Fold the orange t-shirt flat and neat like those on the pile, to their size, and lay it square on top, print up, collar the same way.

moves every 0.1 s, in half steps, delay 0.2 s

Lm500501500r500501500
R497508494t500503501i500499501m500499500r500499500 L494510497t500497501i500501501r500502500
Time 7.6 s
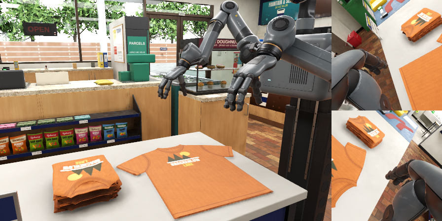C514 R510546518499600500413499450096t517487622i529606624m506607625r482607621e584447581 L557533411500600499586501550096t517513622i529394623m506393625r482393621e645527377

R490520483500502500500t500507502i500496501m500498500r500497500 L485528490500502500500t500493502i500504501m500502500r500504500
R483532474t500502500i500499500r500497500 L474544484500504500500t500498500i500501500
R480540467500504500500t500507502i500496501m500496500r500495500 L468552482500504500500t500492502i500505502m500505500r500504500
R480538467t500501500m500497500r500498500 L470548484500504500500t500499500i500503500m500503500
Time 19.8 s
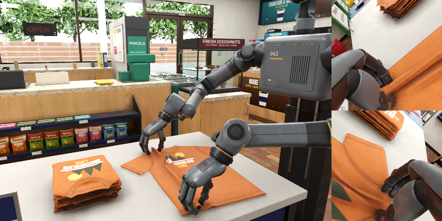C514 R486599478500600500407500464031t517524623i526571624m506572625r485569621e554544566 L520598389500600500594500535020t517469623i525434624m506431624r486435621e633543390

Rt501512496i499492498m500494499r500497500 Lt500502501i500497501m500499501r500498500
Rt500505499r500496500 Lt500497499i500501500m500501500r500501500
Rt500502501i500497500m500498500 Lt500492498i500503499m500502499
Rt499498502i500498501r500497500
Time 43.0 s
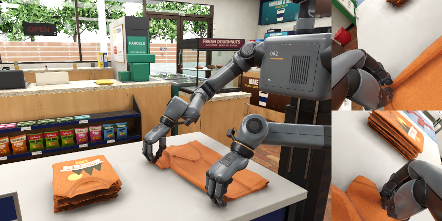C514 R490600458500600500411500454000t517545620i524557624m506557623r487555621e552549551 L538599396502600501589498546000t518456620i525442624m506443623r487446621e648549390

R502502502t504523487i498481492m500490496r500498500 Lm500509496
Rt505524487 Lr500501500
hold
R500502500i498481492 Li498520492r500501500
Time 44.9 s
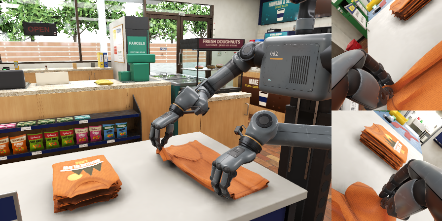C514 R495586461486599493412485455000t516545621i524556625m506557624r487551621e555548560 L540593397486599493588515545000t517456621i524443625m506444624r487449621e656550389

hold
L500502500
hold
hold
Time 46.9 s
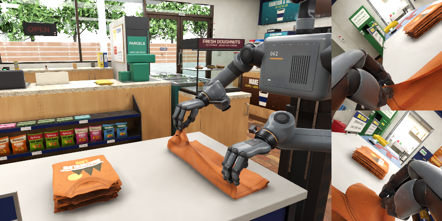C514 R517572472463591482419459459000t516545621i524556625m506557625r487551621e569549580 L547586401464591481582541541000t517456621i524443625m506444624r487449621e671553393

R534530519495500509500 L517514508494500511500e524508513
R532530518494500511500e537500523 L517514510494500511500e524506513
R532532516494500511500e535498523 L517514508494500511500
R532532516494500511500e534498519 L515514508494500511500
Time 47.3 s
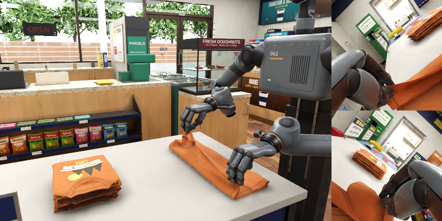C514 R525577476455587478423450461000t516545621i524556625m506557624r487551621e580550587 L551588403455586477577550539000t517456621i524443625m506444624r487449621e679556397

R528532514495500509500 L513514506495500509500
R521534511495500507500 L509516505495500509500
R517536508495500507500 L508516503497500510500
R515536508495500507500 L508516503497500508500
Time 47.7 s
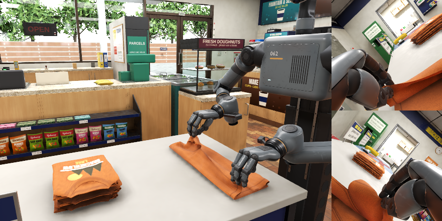C514 R531583479449582475427443462000t516545621i524556625m506557624r487551621e585550589 L554590404450582474574557537000t517456621i524443625m506444624r487449621e682557400

R517536510495500507500 L508516503497500508500
R517532508497500508500 L507514505497500508500
R509520505 L504510503
R502506502
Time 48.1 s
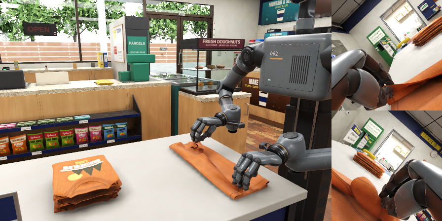C514 R535592481444578471431437465000t516545621i524556625m506557624r487551621e591551590 L556594405444578471569563535000t517456621i524442625m506444624r487449621e685558403

hold
hold
hold
hold
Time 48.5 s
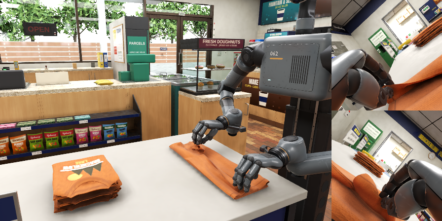C514 R536593481443577471432436465000t516545621i524556625m506557624r487551621e591552591 L556595405443577471569564535000t517456621i524443625m506444624r487449621e685559404

hold
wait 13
R485476492 L494488497
R468452484500500498500e475498493 L487476494500500498500
R460442479501500496500e467498490 L483472492501500496500
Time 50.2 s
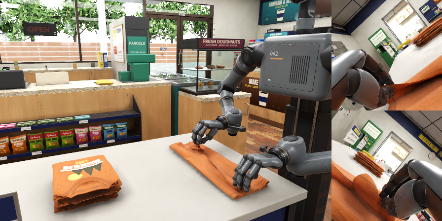C514 R536593481443577471431436465000t516545621i524556625m506557624r487551621e591551591 L556595405443577471569564535000t517456621i524442625m506444624r487449621e685559403

R460444479503500494500 L481476491503500494500
R455454476 L477480489503500494500
R447464473503500496500 L476484487
R441470470503500496500 L474490486501500496500
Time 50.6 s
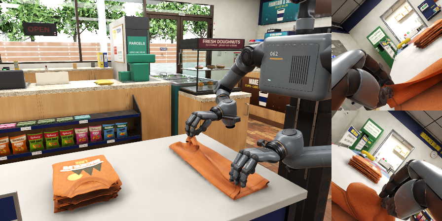C514 R527581477445579472430439464000t516545621i524556625m506557624r487551621e585551588 L552589403445579472571561536000t517456621i524442625m506444624r487449621e682558402

R443474470503500496500e454500468 L474492486503500496500
R449490473 L474498486
R456508478500500500500 L478506487
R460516481 L479508489
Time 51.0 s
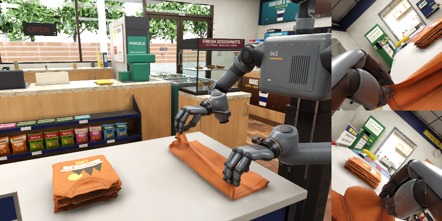C514 R515575470447581474428441463000t516545621i524556625m506557624r487551621e576553582 L546587400447581473572559536000t517456621i524442625m506444624r487449621e677558399

R464516481 L481508491
R485520492 L489510494
R507526505498500502500 L500512500498500502500
R519526511497500504500e517504512 L506512503
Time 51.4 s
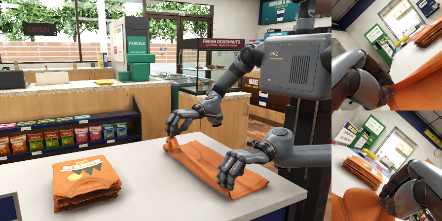C514 R506579466448581474428441463000t516545621i524556625m506557624r487551621e572554576 L542589398447581473572559537000t517456621i524442625m506444624r487449621e673559400

R521526511497500504500e515502510 L508510503499500504500
R519528511 L506512503499500504500
R519528509500500502500 L504514503
R525522511497500504500 L510510503497500504500e508500501
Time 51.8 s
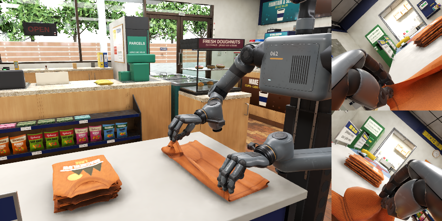C514 R511585469446579472429439464000t516545621i524556625m506557624r487551621e576556578 L543592399446579472571561536000t517456621i524442625m506444624r487449621e674560402

R530516516497500504500 L515506506
R532512518497500504500 L519504509497500504500
R532512516497500506500 L517504510497500506500
R530514516 L517506508
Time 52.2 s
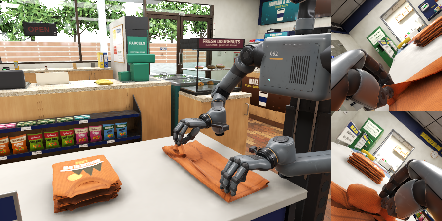C514 R516589471444578471431437465000t516545621i524556625m506557624r487551621e580556580 L545594399444578471570563535000t517456621i524442625m506444624r487449621e675560402

R530514516499500504500 L515506508499500504500
R530512516497500504500e514492516 L517506508497500504500
R530512514497500504500 L517506508497500504500
R519508509 L509502505
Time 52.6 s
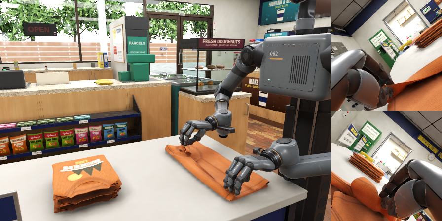C514 R523592475441576470433434465000t516545621i524556625m506557624r487551621e585556583 L549595401442576470567565534000t517456621i524442625m506444624r487449621e679561404

hold
hold
hold
hold
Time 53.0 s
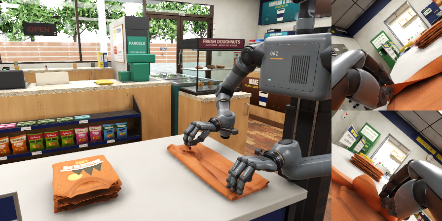C514 R526593476441575470434433466000t516545621i524556625m506557624r487551621e587555585 L550595402441575470567567534000t517456621i524442625m506444624r487449621e681561404

hold
hold
hold
hold
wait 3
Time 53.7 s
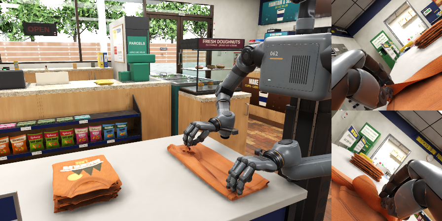C514 R526593476441575470434433466000t516545621i524556625m506557624r487551621e587555585 L550595402441575470567567534000t517456621i524442625m506444624r487449621e681561404

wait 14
R504504503 L502502500
R507508505 L506504503500500498500
R509510505 L506506503
R507512505 L506504503502500498500
R507512505 L506504503503500496500
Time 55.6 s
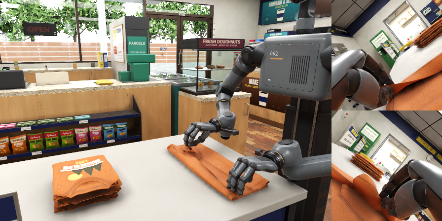C514 R527594477441574470434433466000t516545621i524556625m506557624r487551621e587555585 L551596403441575470567566534000t518456621i524442625m506444624r487449621e681561404

R508510503t505525487 L504504501503500494500t504475487
R506504503t504518492i499485494m500492497r500501500 L502500500506500487500t502482492i499516494m500507497r500499500
R504500501500500498500t502502499i500495498m500498499r500505500 L500494500511500479500t500498499i500506498m500501499r500495500
R500496500t501490502i500503500m500502500r499508500 L500494500514500474500t499509502i500499499m500497500r499492500
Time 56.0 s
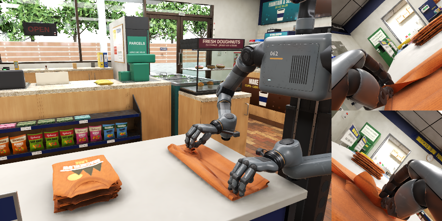C514 R528596478441575470434433466000t516545621i524556625m506557625r487551621e588555586 L552597403444578472570563535000t518456621i524442625m506444624r487449621e682560405

R500496500503500496500t501490503m500501500 L500496500514500472500t499510502
Rt501486502i501507500m500506500r499508500 L500494502514500472500t499514503i501495500m500494500r499493500
R500496500503500496500t500493501i500504500m500503500r500503500 L502494500514500472500t500507501m500497500r500496500e470478464
R500494500503500494500t500494500i501506500m500506500r499506500 L502496502514500474500t500505500i500495500m500496500r500495500
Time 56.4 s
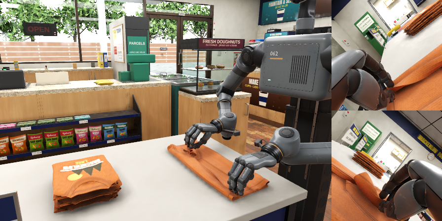C514 R529596478442576471432435465005t517537623i524558625m506558625r486558621e589555586 L552596403460590480580545540006t517464623i525442624m506441624r486441621e679558400

R502492500503500494500t500499500i500502500m500502500r500502500 L502498502513500476500i500498500r500497500
R502490500503500492500t500495500i500505500m500506500r499506500 L502498500511500477500t500503500i500496500m500496500r500496500
R502490500505500493500t500498500i500502500m500502500r500502500 L502498500511500479500
R500490500505500493500t500494500i501506500m500506500r499506500 L500498500511500477500t500504500i500496500m500496500r500496500
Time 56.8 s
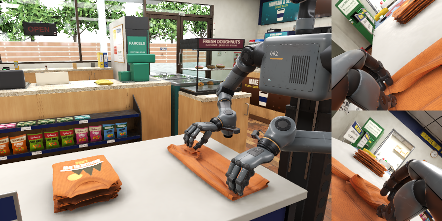C514 R529595478445579472430438464017t517530624i525564625m506563625r486564621e589554586 L553596404478597489587524544017t516470623i525437624m506436624r486436621e673555394

R502490500503500492500t500498500i500502500m500502500r500502500 L502498500511500479500
R504490503503500490500t500496500i500504500m500504500r500504500 L507498505506500487500
R507488505505500491500i500502500m500502500 L513500508503500494500
R509486505505500493500t500497500i500503500m500503500r500503500 L517500508
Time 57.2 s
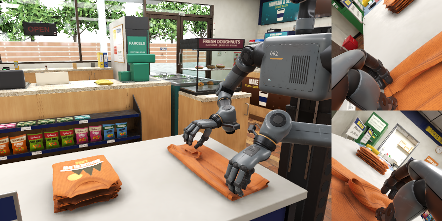C514 R529592478451584475426445462027t517525624i525569625m506569625r485569621e588554587 L555596404494600497589507545025t516474623i525432624m506432624r486432621e667552391

R511486506505500493500 L517500508
R509486505505500493500t500498500i500502500m500502500r500502500 L517500508
R510486503503500492500t500498500i500502500m500502500r500502500 L515500508500500498500
R510486503503500492500t500498500 L515500508
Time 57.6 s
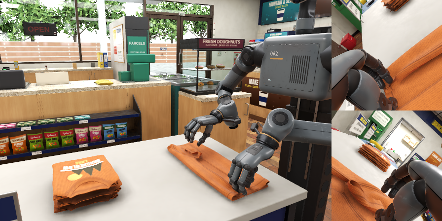C514 R532589479456587478423451460033t517523624i526572625m506572625r485572621e587552588 L558596406494600497589506545026t516474623i525432624m506432624r486432621e670552391

R509486505505500491500t500498500 L515498508t500502500i500498500m500498500r500498500e509494495
R507480507506500489500i500501500m500501500r500501500 L513484506
R503472508508500487500t500498500i500501500m500501500r500501500 L510468503t500503500i500497500m500497500r500497500
R501470508508500487500i500501500m500501500r500501500e475484503 L507460505t500504500i500497500m500497500r500497500
